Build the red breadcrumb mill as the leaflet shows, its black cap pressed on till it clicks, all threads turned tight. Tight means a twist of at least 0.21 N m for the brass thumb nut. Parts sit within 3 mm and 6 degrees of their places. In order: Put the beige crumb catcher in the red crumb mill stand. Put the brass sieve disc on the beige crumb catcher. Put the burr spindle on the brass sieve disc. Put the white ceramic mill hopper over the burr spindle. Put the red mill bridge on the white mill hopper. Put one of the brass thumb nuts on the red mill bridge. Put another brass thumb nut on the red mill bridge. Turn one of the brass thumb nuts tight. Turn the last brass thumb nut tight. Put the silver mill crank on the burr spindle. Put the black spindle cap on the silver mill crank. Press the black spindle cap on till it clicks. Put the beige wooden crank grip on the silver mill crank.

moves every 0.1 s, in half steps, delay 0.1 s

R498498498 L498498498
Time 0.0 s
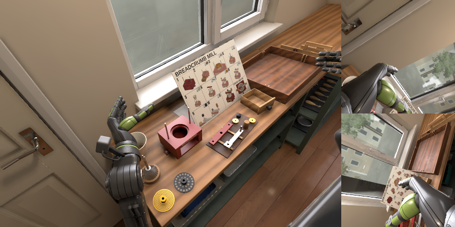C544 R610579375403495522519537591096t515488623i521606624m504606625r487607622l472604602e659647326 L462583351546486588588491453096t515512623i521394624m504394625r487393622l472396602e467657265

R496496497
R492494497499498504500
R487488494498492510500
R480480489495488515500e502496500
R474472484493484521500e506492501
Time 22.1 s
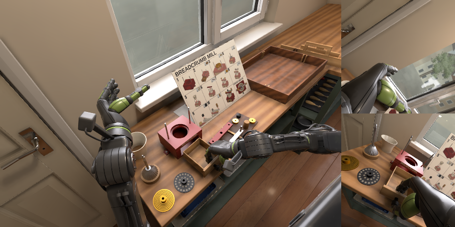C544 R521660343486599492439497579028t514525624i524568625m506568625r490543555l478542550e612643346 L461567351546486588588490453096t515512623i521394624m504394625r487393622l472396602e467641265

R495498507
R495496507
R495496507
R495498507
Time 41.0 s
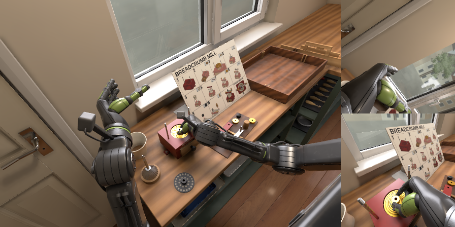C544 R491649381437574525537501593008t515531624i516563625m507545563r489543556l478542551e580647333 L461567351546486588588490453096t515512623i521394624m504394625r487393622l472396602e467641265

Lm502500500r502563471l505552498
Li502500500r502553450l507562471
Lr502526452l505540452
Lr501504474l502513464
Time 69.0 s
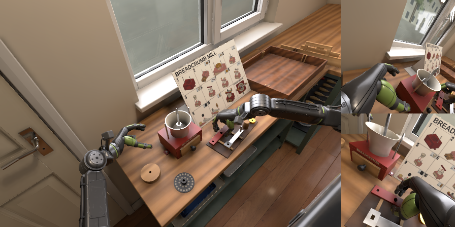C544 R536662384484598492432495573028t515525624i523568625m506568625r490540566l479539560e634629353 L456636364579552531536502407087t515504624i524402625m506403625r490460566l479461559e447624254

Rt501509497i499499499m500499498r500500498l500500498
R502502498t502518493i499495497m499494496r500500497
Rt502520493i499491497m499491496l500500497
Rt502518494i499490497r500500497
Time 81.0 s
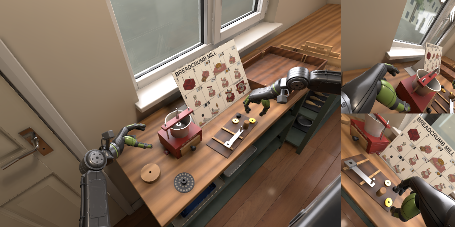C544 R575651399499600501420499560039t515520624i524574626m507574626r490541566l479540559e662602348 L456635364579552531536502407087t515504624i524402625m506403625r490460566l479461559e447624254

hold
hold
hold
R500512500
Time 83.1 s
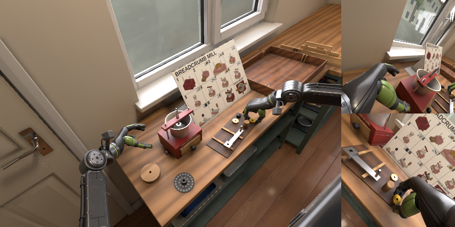C544 R574665399499600501420499560020t515528625i524564626m506563625r490541564l479540558e660608347 L456636364579552531536502407087t515504624i524402625m506403625r490460566l479461559e447624254

Rt502518495r500500497l501500498
Rl500500498
Rr500500497l500500498
hold
Rr500501497l500501498
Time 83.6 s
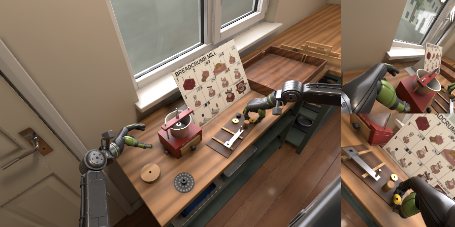C544 R574665399499600501420499560020t515528624i524564626m506563625r490540559l479540554e660608347 L456636364579552531536502407087t515504624i524402625m506403625r490460566l479461559e447624254

hold
hold
R500480498t501518495r499501498l500501498
R496462497
R483442491
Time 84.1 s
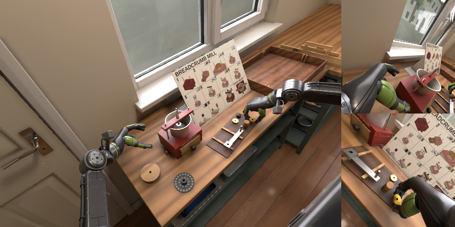C544 R574662399499600501420499560020t514528624i524564626m506563625r490542556l479541552e660608347 L456636364579552531536502407087t515504624i524402625m506403625r490460566l479461559e447624254

R466430482
R443428475498500502500
R426432468
R421434463
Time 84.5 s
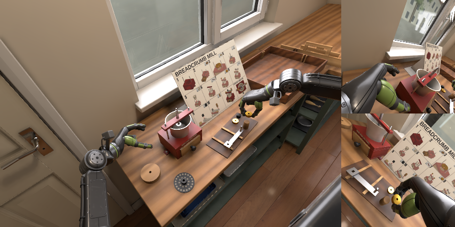C544 R565648395498600500420499560020t514528624i524564626m506563625r490542556l478541551e657608350 L456635364579552531536502407087t515504624i524402625m506403625r490460566l479461559e447624254

R423434463
R423432463
R423434463
R421434463
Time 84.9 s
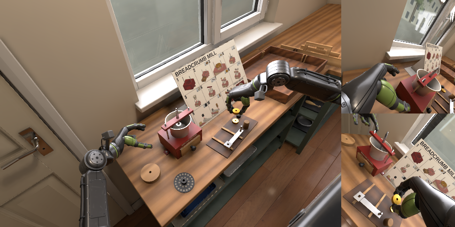C544 R548634388498600500420499560020t514528624i524564626m506563625r490542556l478541551e640615359 L456636364579552531536502407087t515504624i524402625m506403625r490460566l479461559e447624254

R423434463
R423434463
R423434463
R423434465
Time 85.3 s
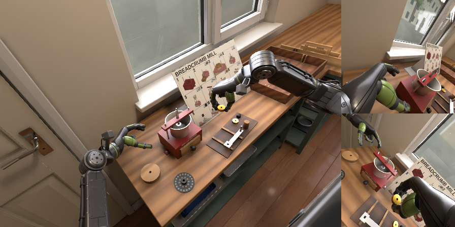C544 R531620380498600500420499560020t514528624i524564626m506563625r490542556l478541551e618614368 L456636364579552531536502407087t515504624i524402625m506403625r490460566l479461559e447624254

R423436465
R416448468
R409460471
R404482480
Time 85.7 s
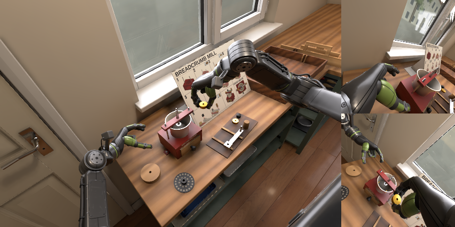C544 R512608373499600499420499560020t514528624i524564626m506563625r490542556l478541551e595607372 L456636364579552531536502407087t515504624i524402625m506403625r490460566l479461559e447624254

R403502488
R403522496e432486481
R407534501e448478485
R416540505e454484484
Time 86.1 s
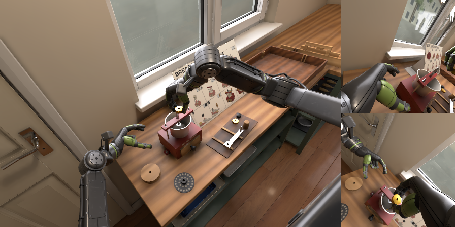C544 R490610371499600499420500560020t514528624i524564626m506563625r490542556l478541551e576602368 L456636364579552531536502407087t515504624i524402625m506403625r490460566l479461559e447624254

R430542505501502504500e458498481
R461540504e476514484
R489534502
R504520501
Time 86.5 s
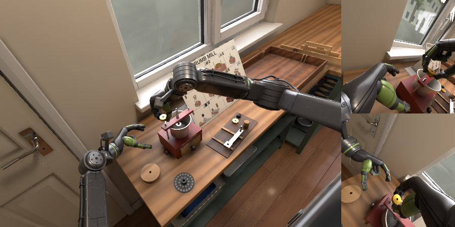C544 R477619372498600499420499561020t514528624i524564626m506563625r490542556l478541551e568600365 L456636364579552531536502407087t515504624i524402625m506403625r490460566l479461559e447624254

R506506501
hold
hold
hold
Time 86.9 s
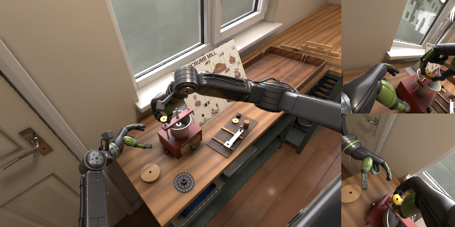C544 R477621372497600500421498561020t514528624i524564626m506563625r490542556l478541551e569603365 L456636364579552531536502407087t515504624i524402625m506403625r490460566l479461559e447624254

hold
R504496501
R506496501
hold
hold
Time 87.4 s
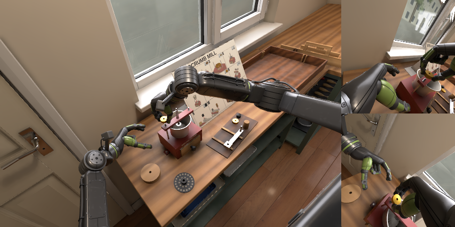C544 R477621372497600500421498561020t514528624i524564626m506563625r490542556l478541551e569603365 L456636364579552531536502407087t515504624i524402625m506403625r490460566l479461559e447624254

hold
R502500498498500500500
R503502496498500502500
R503504494
R505506497498500502500
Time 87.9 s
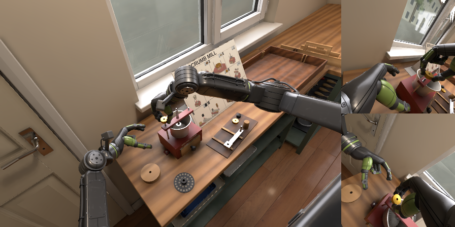C544 R477621372497600498420499561020t514528624i524564626m506563625r490542556l478541551e569603365 L456636364579552531536502407087t515504624i524402625m506403625r490460566l479461559e447624254

R504508499
R504508501
R502508500
R502510498
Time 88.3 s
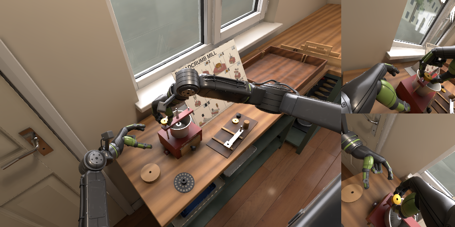C544 R477623372497600497420499561020t514528624i524564626m506563625r490542556l478541551e570605365 L456636364579552531536502407087t515504624i524402625m506403625r490460566l479461559e447624254

R502508498t503518495i498488496r500501500
R504506499
R504504499
hold
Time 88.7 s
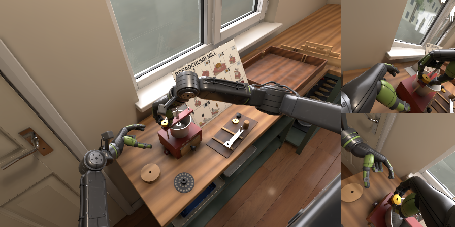C544 R477626372497600497421499561020t514528624i524564626m506563625r490543556l478541551e570606364 L456636364579552531536502407087t515504624i524402625m506403625r490460566l479461559e447624254

hold
Rt501509498i499494499m500496499
R502498498t500499500i500499500m500499500
Rt500498500i500502500m500502500
R502496498t500496500i500504500m500504500
R504484499t500492499i500510499m500511499r500499502l500499501
R508468499m500510499r500497503l501497503
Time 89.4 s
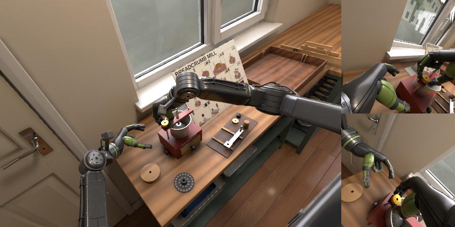C544 R477626372497600497421499561025t514526625i524566626m506565626r490543556l478541551e570606364 L456636364579552531536502407087t515504624i524402625m506403625r490460566l479461559e447624254

R528462492502496500500t501496500i500505500m500506500r500498506l500498505
R551466484502492500500t501500500i500501500m500501500r500499504
R577488476500488500500r500500503l500500502
R592510470498486500500r500500502l501500502
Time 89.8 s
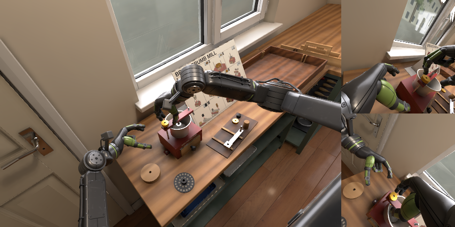C544 R483619370496600499419498558040t515519624i524574626m506574625r490540561l478539555e573604366 L456636364579552531536502407087t515504624i524402625m506403625r490460566l479461559e447624254

R598522473500484500500r500500502
R599526478500482498500r500500502l501500502e595524513
R599530492500478498500r500500502l500500502
R596532509500476498500r500500502
